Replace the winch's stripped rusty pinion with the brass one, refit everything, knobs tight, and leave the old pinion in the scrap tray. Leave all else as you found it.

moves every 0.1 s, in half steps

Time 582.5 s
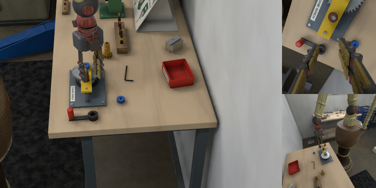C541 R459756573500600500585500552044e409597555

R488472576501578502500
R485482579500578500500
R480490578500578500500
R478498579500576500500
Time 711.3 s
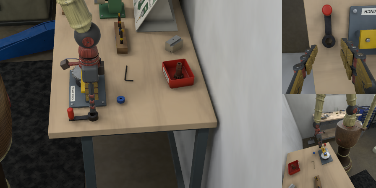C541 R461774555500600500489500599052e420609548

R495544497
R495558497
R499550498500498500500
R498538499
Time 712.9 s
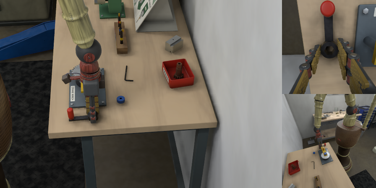C541 R461789555500600500488500599036e428620549

hold
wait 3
R496496499
hold
hold
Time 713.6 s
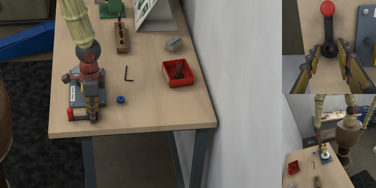C541 R461789555500600500488500599036e428620549

hold
R498474501
R498450501500496500500
R499430504502476499500
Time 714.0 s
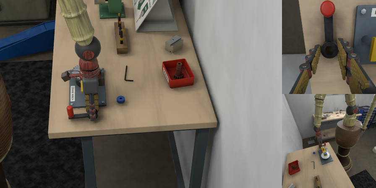C541 R461784555500600500487500599036e425616548

R495422512502452499500
R496420522502434499500
R495422533502428501500
R493428543502426501500
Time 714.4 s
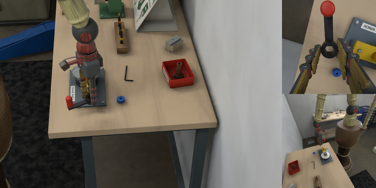C541 R460769559500600501448499585036e416605549

R492430552504426501500
R487438558504426499500
R484442563504428499500
R482450567504426499500
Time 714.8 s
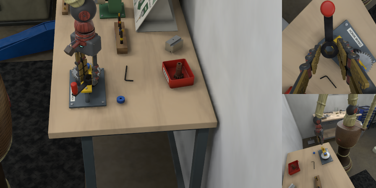C541 R458757570500600503412499547036e406597553

R482458569504428499500
R479474564504434499500
R481490557506442498500
R485510535504458499500
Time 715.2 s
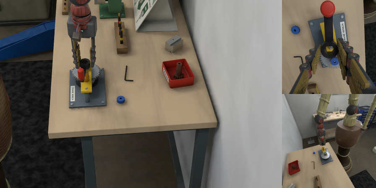C541 R454751584499600505400499502036e401594558

R492522515502474499500
R496518501502488499500
hold
hold
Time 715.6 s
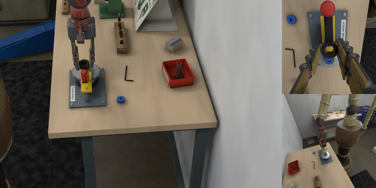C541 R453755586499600506401500489036e403597560

hold
hold
hold
R501498498
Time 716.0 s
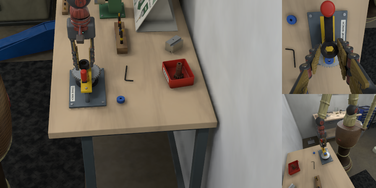C541 R453755586499600506401500489036e403597560

hold
hold
hold
R499502496
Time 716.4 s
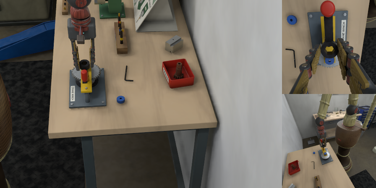C541 R453755586499600506401500489036e403597560

R500508494502500499500
R500514494504500501500
R502514493506500500500
R500512494
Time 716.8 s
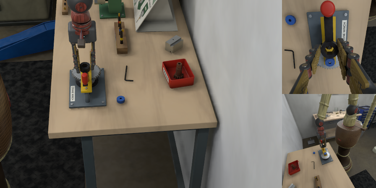C541 R453758585499600509401500489036e405599559

R500508494504500499500
R496506495
R497506497
Re532498510
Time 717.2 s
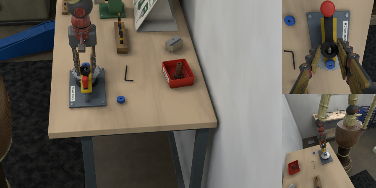C541 R454760585499599511401500489036e406600558

R498500501500498500500
R498500501500494500500
R499500502498492501500
R497500505498504501500
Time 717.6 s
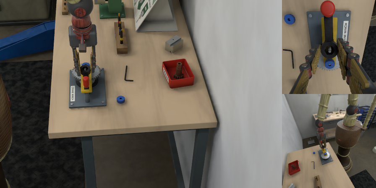C541 R454760585498599511401500486036e408600559

R497500505498512501500
R497500503496504499500
R499498502491492498500
R499496502487498497500
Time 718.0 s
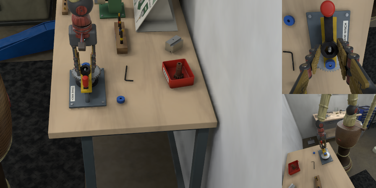C541 R453761586499600507401500488036e408600562

R499496502485508498500
R499496502485506498500
R498498501487498497500
R499500498491494498500
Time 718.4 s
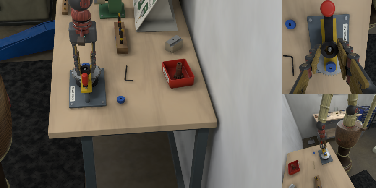C541 R453761587500600496400500490036e408600566

R499502496
hold
hold
hold
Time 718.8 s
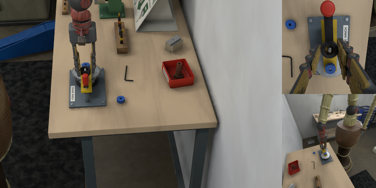C541 R453762587501600495401500489036e408601567

hold
hold
hold
R499500498
R499504496
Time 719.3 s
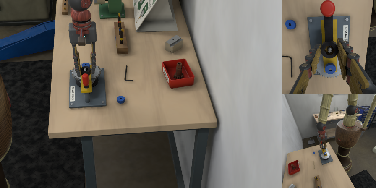C541 R453763587501600495401500489036e408601567

R499508496
R499508496
R499508498
R499506498
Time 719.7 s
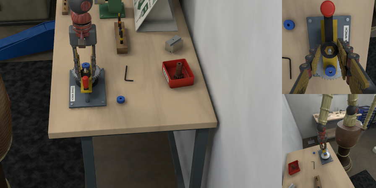C541 R453765587501600495401500489036e410603567

hold
hold
R497500497500500500516
hold
hold
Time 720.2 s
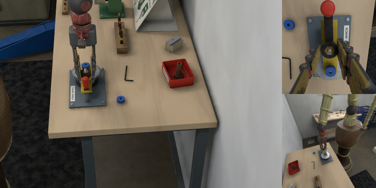C541 R453765587501600495401500489038e410603568

hold
hold
hold
R499480496500498500492
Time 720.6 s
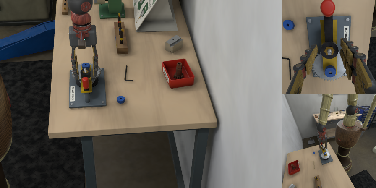C541 R453766587501600495401500489052e410603568

R499454498500496500500
R519434493502480501500
R549436482503454503500
R579462472504436505500
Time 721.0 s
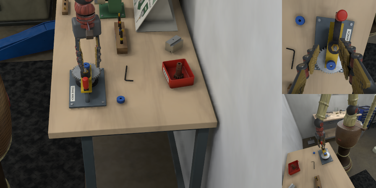C541 R459754585501600496406499467044e407597564

R597500469503430503500
R597538467503428503500
R589560469504426501500
R567574473504430501500
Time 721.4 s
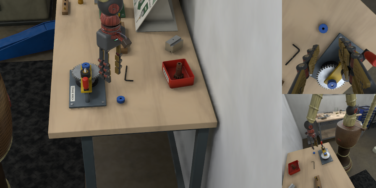C541 R479763579499600499434498425044e420606560

R547582481504434499500
R526578489503444497500
R511564495501462498500
R499540498501480498500
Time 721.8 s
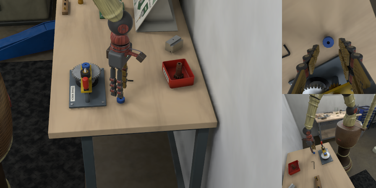C541 R485778577499600500463499407044e431619560

R496518499
hold
R498496499499500498500
hold
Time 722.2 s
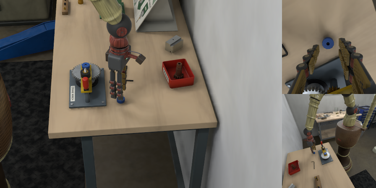C541 R485779577500600500464500407044e432620560

hold
R501514504
R502528506
R501534504
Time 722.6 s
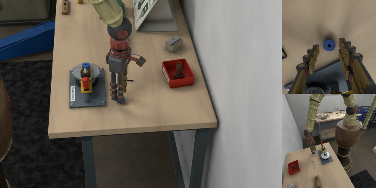C541 R485783578500600500464500407044e433623561

R500526500499500498500
R498522499
R496516499
R498508499
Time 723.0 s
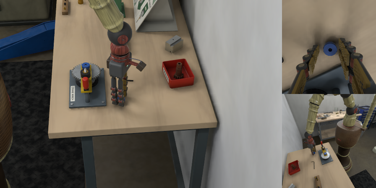C541 R485788578500600500464500407044e435627562

hold
hold
R498498499500500500477
hold
hold
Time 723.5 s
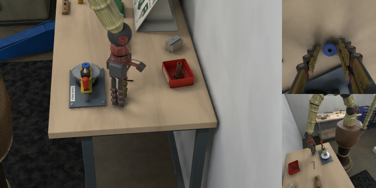C541 R485788577500600500464500407044e435628562

hold
hold
hold
hold
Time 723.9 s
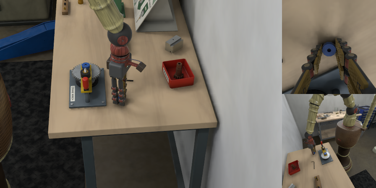C541 R485788578500600500464500407030e435628562

hold
hold
hold
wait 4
R494470502500496500500
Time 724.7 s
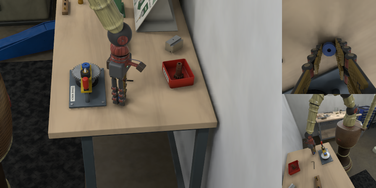C541 R485788577500600500464500407029e435628562

R488442503500490500500
R475416507500482500500
R458408512500476500500
R443404518500472500500
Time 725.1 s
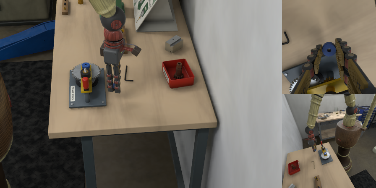C541 R479772579501600500477500403029e427615562

R433408521501472502500
R424416524499472502500
R420422525499470502500
R417434523501472502500
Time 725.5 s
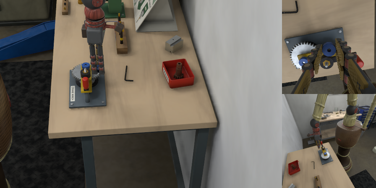C541 R464755584502600499498499400029e411600562

R421452520501474504500
R440486515501480504500
R465514508501488502500
R486518502
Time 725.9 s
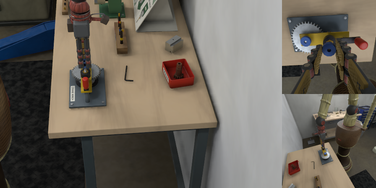C541 R453754587500600500510500400029e403595563

hold
R499496498
hold
hold
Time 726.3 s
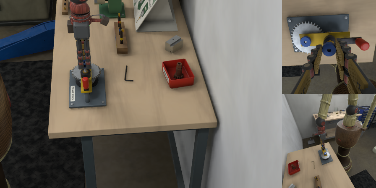C541 R453754587500600500510500400029e403595563

hold
R499502496
R500506494
R500510492
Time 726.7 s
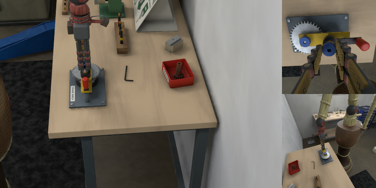C541 R453755587500600500510500400029e404596563

R498510494
R497512497
R498510499
R499508498
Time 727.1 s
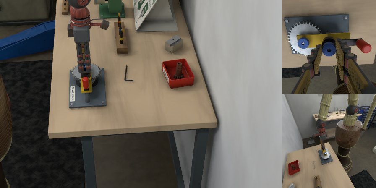C541 R453758586501600500510500400029e406597564

R499506496
hold
hold
R497498497500544500500
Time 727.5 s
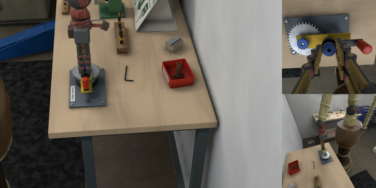C541 R453759586501600500508500400029e406598564

R497498497500590500500
R497498497500612500500
R498498499500614500500
R498498499500614500500
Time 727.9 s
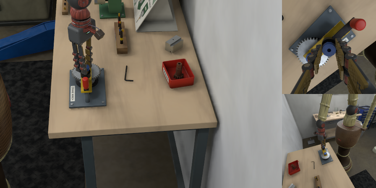C541 R453759586500600500435500424029e406598564

R498498499500614500500
R498498499500614500500
R498498499500614500500
R498498499498614501500
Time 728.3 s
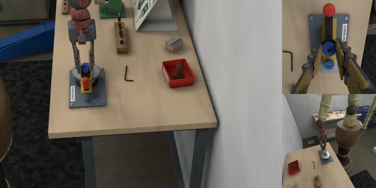C541 R453759586500600500400500495029e406598564

R498498499498614501500
R498498499498614501500
R498498499500614500500
R498498499499614498500
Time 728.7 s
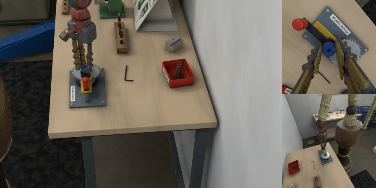C541 R453759586500600500428500569029e406598564

R498498499499614498500
R499498498498614501500
R499498498498614501500
R499498498498614499500
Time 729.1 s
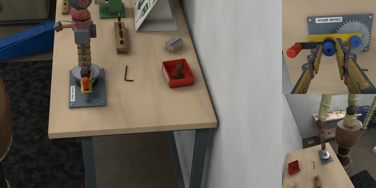C541 R453759586500600501500499600029e406598564

R499498498498614499500
R499498498498614499500
R499498498498614501500
R499498498498614501500
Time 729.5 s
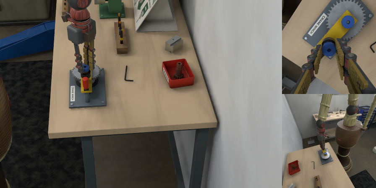C541 R453759586500600501573499569029e406598563

R499498498498614501500
R499498498498614501500
R499498498498614501500
R499498496498614501500
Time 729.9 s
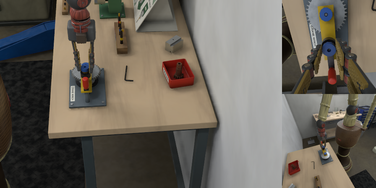C541 R453759586501600500600499495029e406598564

R499498496498614501500
R499498496500614500500
R499498496500608500513
R497498497500574500500
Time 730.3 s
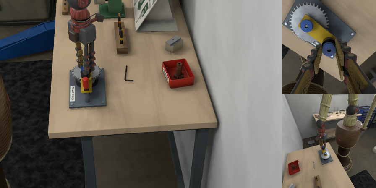C541 R453759586500600500568500427029e406598564

R497498497500536500500
Re524498512
hold
R499498498500500500500
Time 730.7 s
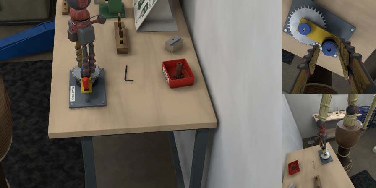C541 R453759586500600500561500421042e407598564

hold
hold
R499496498
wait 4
R499498496
hold
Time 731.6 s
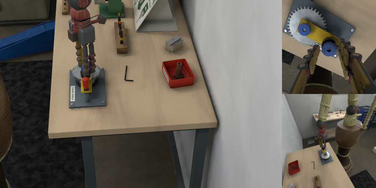C541 R453759586500600500561500421042e407598564

hold
hold
R499496498501454502500
R499496498501408502500
R499496498500384500500
